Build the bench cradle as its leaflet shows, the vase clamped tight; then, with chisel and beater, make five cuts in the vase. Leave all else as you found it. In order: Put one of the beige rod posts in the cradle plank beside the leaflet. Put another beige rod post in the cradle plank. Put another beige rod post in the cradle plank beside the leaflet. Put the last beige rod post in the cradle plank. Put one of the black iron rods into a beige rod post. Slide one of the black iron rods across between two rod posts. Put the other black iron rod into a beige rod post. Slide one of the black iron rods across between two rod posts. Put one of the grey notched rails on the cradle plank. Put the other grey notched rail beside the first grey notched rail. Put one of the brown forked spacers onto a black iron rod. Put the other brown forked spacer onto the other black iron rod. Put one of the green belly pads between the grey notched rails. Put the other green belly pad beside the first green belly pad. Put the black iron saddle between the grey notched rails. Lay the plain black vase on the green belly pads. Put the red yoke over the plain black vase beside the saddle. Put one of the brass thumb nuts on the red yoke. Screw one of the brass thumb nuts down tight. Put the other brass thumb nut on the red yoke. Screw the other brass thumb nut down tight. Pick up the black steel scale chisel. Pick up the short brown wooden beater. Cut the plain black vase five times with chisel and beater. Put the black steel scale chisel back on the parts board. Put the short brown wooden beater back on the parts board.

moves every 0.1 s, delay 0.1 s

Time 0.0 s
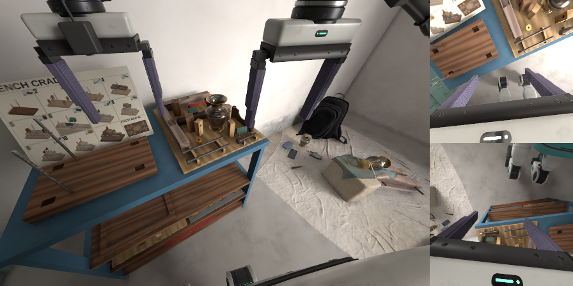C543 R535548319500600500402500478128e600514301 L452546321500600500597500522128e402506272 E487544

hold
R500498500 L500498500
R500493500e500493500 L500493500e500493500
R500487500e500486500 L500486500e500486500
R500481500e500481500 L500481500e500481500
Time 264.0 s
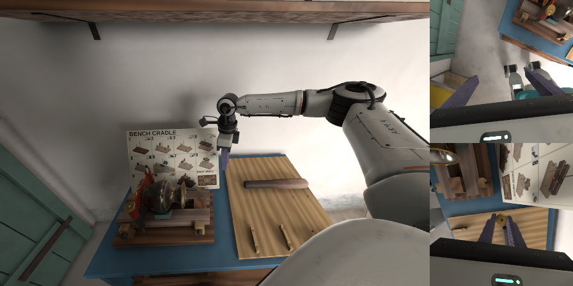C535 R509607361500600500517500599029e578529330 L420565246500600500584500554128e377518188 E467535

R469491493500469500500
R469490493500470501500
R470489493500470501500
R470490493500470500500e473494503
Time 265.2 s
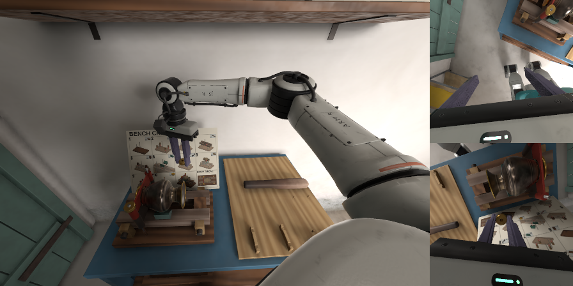C535 R468594352500600500405500531029e542525333 L420565246500600500584500554128e377518188 E467535

R470490493500470500500
R469490493500470500500
R470490493500470500500
R469490493501469500500
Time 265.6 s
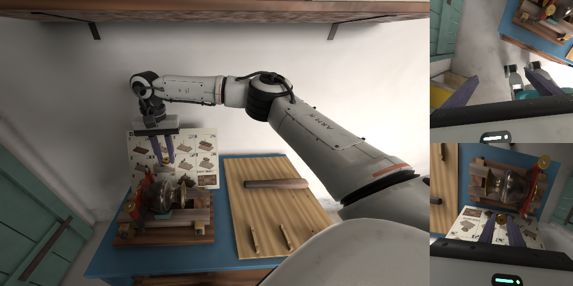C535 R454590349500600499401500485029e528525330 L420565246500600500584500554128e377518188 E467535

R470491493501469501500
R470492494500471501500
R473496495500473500500
R482507496501482500500
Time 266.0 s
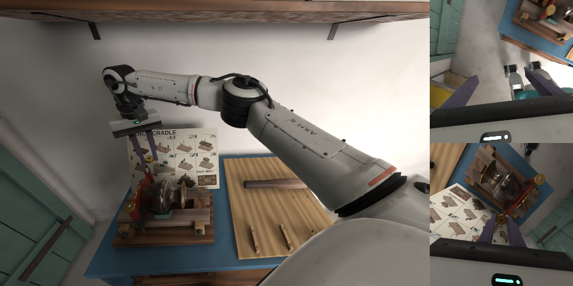C535 R443586346500600499415499447029e514525323 L420565246500600500584500554128e377518188 E467535

R491516498501491500500
R497512500
hold
hold
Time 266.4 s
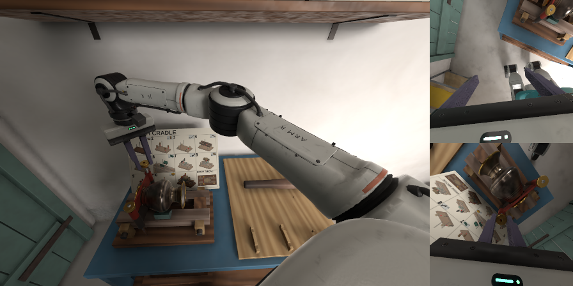C535 R437591345500600500426500433029e508528320 L420565246500600500584500554128e377518188 E467535

R500505500
R500511500
R501513500
R500511501
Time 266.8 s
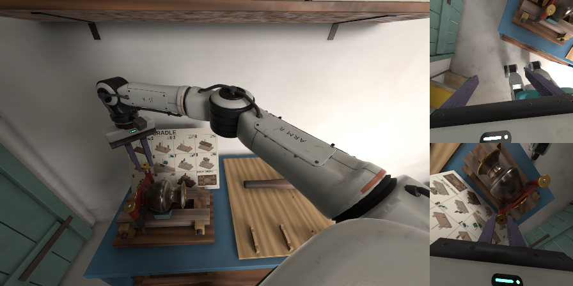C535 R437594345500600500426500433029e508529320 L420565246500600500584500554128e377518188 E467535

R500511500
R500510500
R500506500
hold
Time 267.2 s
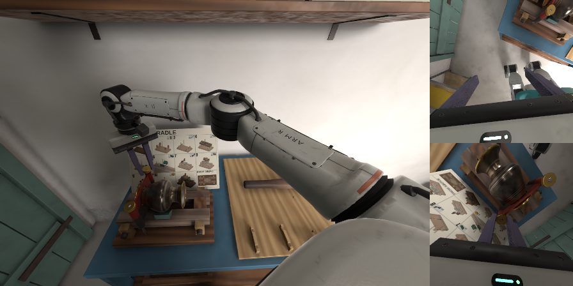C535 R437598345500600500426500433029e508531321 L420565246500600500584500554128e377518188 E467535

hold
R501502500500521500500
R501502500500543500500
R501502500500550500500
R500502500499551500500
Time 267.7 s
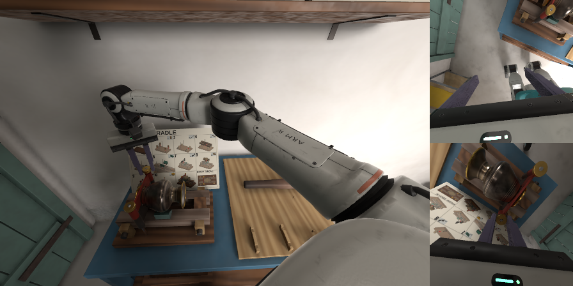C535 R437598346500600500409500459029e508531321 L420565246500600500584500554128e377518188 E467535

R500502499499551500500e500496499
R500502499500551500500
R500502500500551500500
R500502500500551501500
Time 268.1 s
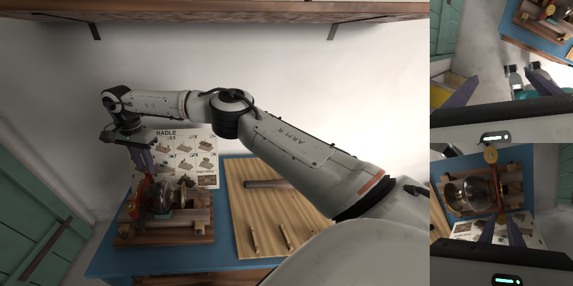C535 R437598345500600500406500535029e508530321 L420565246500600500584500554128e377518188 E467535

R499502500500551501500
R499502500500551500500
R499502500500551500500
R499502500500551501500
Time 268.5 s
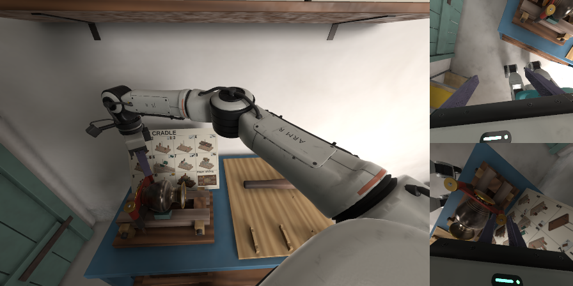C535 R437598345500600500458500591029e508529321 L420565246500600500584500554128e377518188 E467535

R499502500500551501500
R499502501500551500500
R499502501500551500500
R499502501500551501500
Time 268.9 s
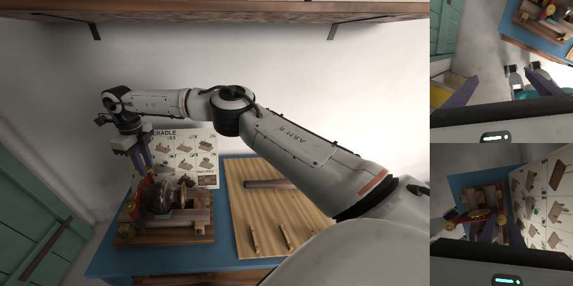C535 R437598345500600500525500597029e508529321 L420565246500600500584500554128e377518188 E467535

R499502501500551501500
R499502501500551500500
R499502501500551500500e498495497
R500502501500551500500
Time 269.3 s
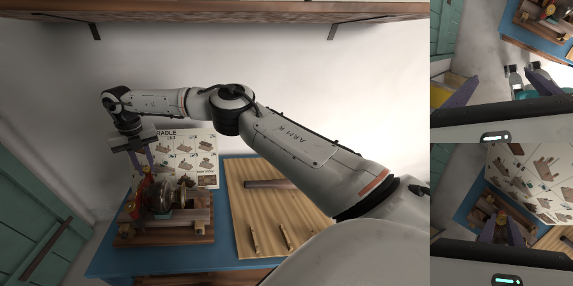C535 R437598345500600500590500543029e508528320 L420565246500600500584500554128e377518188 E467535

R500502502500551500500
R500502502500552500500
R500502502500552500500
R500502501500551500500
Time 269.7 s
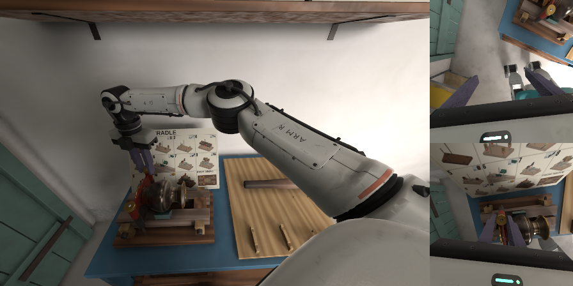C535 R437598345500600500594500467029e508526320 L420565246500600500584500554128e377518188 E467535

R501502501500551500500
R501502501500551500500
R501502501500551500500
R501502501500547500500
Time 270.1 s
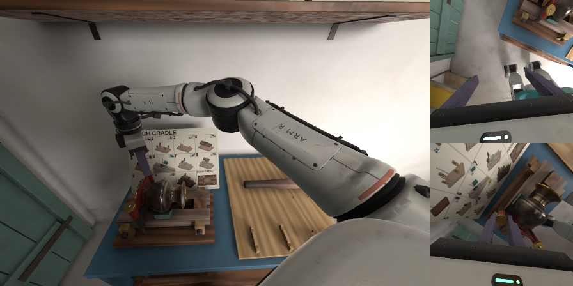C535 R437598345500600500544500410029e508525319 L420565246500600500584500554128e377518188 E467535

R501502501500529499500
R501502501500510499500
hold
hold
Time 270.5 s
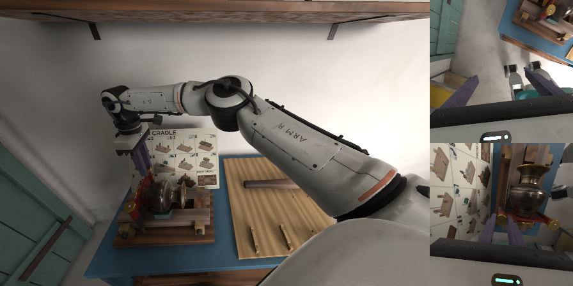C535 R437598345500600500500500400029e507524319 L420565246500600500584500554128e377518188 E467535

R501502501500500500514
R501502501500500500512
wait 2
R500501500
hold
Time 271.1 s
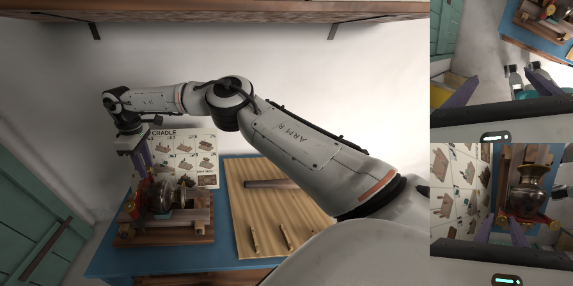C535 R437599345500600500500500400041e507524319 L420565246500600500584500554128e377518188 E467535

R500500500500488500500
R500500500500467500500
R500500500500453500500
R500500500501449500500
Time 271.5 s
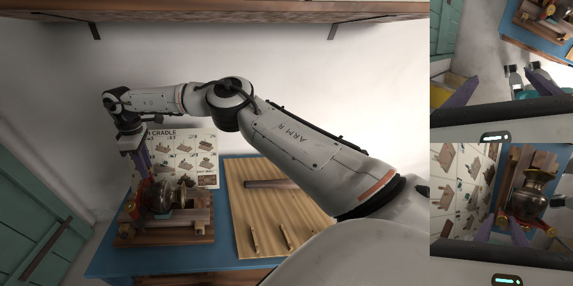C535 R437599345500600500524500403041e508525319 L420565246500600500584500554128e377518188 E467535

R500499500501448500500
R500499500500448500500
R500500500500448500500
R500500500500448500500
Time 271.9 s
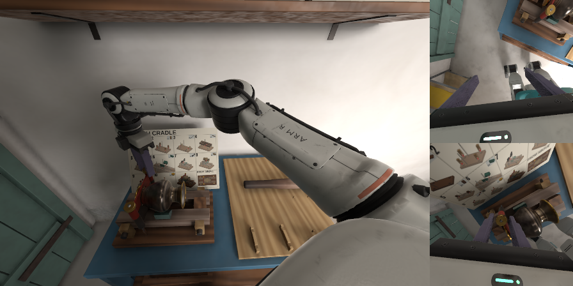C535 R437599345500600500586500449041e508526320 L420565246500600500584500554128e377518188 E467535

R500500500500448500500
R500500500501448500500
R500500501501449500500
R500500500500449500500
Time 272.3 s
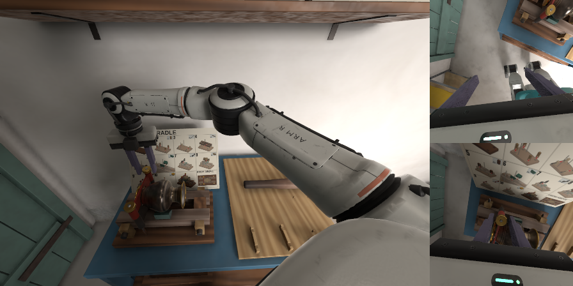C535 R438599345500600500597500526041e509528320 L420565246500600500584500554128e377518188 E467535

R499500499500448500500
R500500500500448500500
R500500500500448500500
R500500500500448500500e499500500
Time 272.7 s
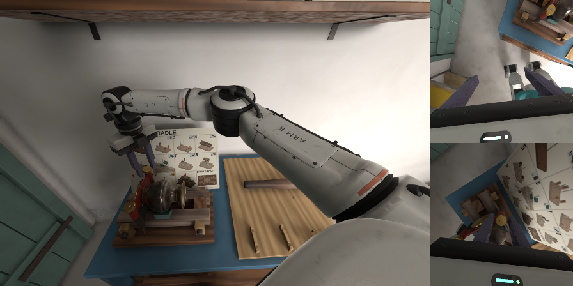C535 R437598345499600500549500587041e509529321 L420565246500600500584500554128e377518188 E467535

R500500500500448500500
R499499500500448500500
R500500500500448500500
R500500500500448500500
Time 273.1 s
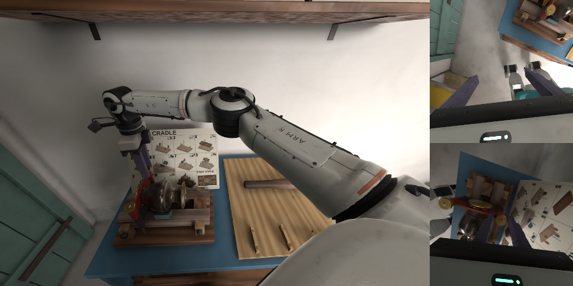C535 R437599345499600500471500596041e509530321 L420565246500600500584500554128e377518188 E467535

R501500500501448500500
R500499500501448500500
R500499500500448500500
R500500500500448499500
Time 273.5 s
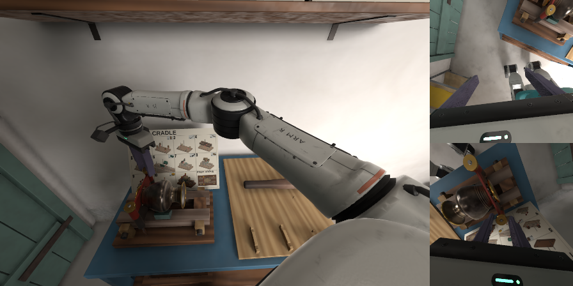C535 R437598345499600500411499546041e509530321 L420565246500600500584500554128e377518188 E467535

R500500500500449499500
R499500499500449500500
R500500500500448500500
R501500501500448500500
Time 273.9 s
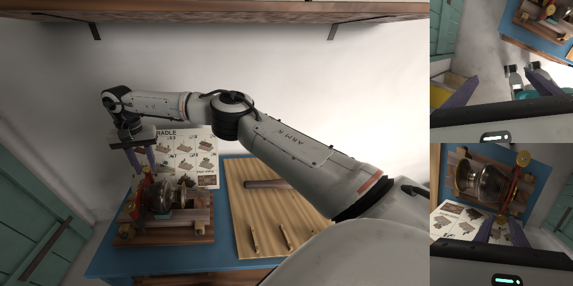C535 R437598345500600500402500478041e508531321 L420565246500600500584500554128e377518188 E467535

R500500500500460500460
R500500500500481500500
hold
hold
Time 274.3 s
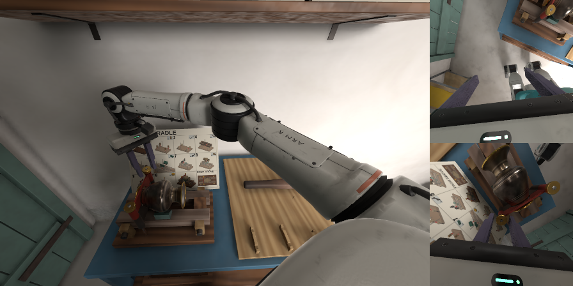C535 R438598345500600499437499423041e508532321 L420565246500600500584500554128e377518188 E467535

hold
hold
R500500500501512500500
R500500500501533500500
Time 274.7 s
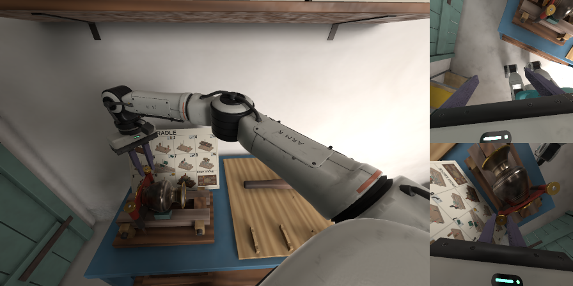C535 R437598345500600499437499422029e508532321 L420565246500600500584500554128e377518188 E467535

R500500500500548500500
R500500500500552500500e499496499
R500500500500552500500
R500500500499552500500
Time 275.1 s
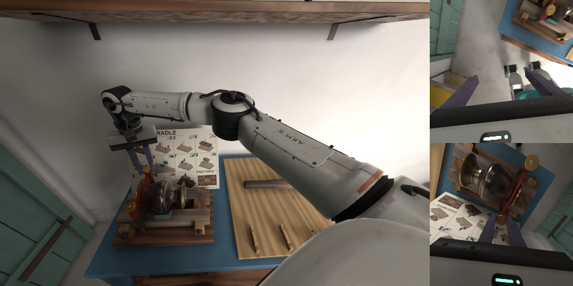C535 R437598345500600500403500475029e509531321 L420565246500600500584500554128e377518188 E467535

R500500500499552500500
R500500500500552500500
R500500500500551500500
R500500500500552500500
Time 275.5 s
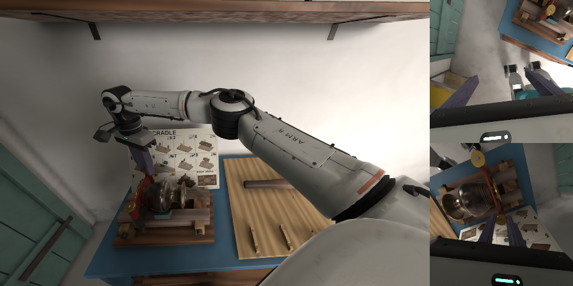C535 R437598345500600500415500552029e508530321 L420565246500600500584500554128e377518188 E467535

R500500500500552500500
R500500500500552500500
R500500500500552500500
R500500501500552500500e500496499
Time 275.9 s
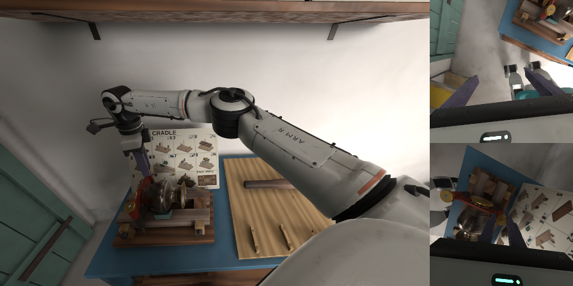C535 R437598345500600500468500595029e508530321 L420565246500600500584500554128e377518188 E467535

R500500501500552500500
R500500501500552500500
R500500501500552500500
R500500501500552500500
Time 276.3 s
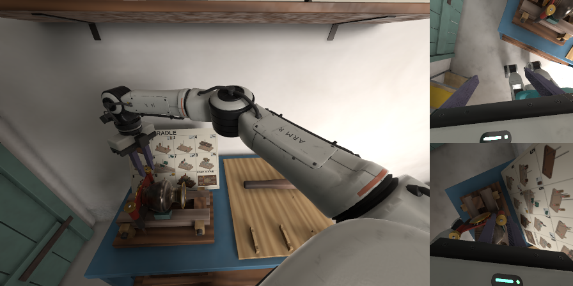C535 R437599345500600500554500584029e508529320 L420565246500600500584500554128e377518188 E467535

R500500501500552500500
R500500501500552500500
R500500501500552500500
R500500501500552500500e500495498
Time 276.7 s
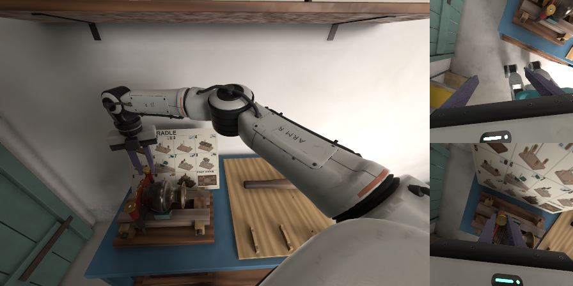C535 R437599345500600500598500519029e508528320 L420565246500600500584500554128e377518188 E467535

R500500501501552500500
R500500501501552500500
R500500501500552500500
R500500501500552500500
